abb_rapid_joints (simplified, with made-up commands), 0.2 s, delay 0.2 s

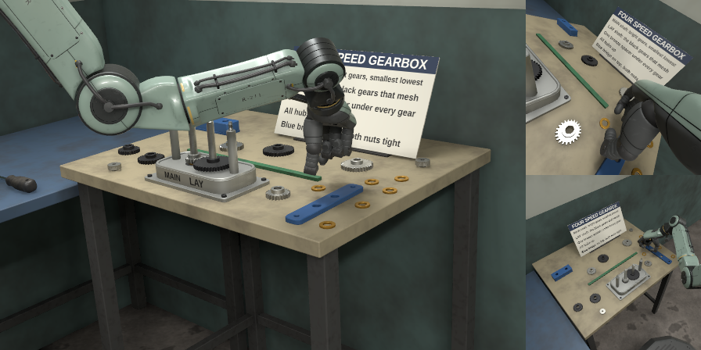R joints 38 23 78 35 -86 -54, 601 -235 45, -5 13 -99, 93 36 0, 21, tips 23 28 129, 22 84 131, 8 52 89, -13 48 79. Torso joints 690. Base. Camera -426 -1104 494, 67 67 -32, 69 -72 -6
MoveAbsJ [37.5,22.9,77.7,34.8,-86.0,-54.0], v10, fine, tool0;
g_MoveTo 20.8;
Set_thumb [22.6,28.1,129.2];
Set_index [22.4,84.1,130.8];
Set_middle [8.2,52.0,89.3];
Set_ring [-13.4,48.5,79.5];
Set_torso [690.0];
Set_base [0.0,0.0,0.0];

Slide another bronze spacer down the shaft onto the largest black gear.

MoveAbsJ [37.0,23.3,75.2,34.6,-83.4,-55.0], v50, fine, tool0;
g_MoveTo 20.9;
Set_thumb [22.5,28.2,129.2];
Set_index [22.2,84.1,130.9];
Set_middle [8.2,52.0,89.4];
Set_ring [-13.4,49.0,79.3];
Set_base [-0.1,0.0,0.0];
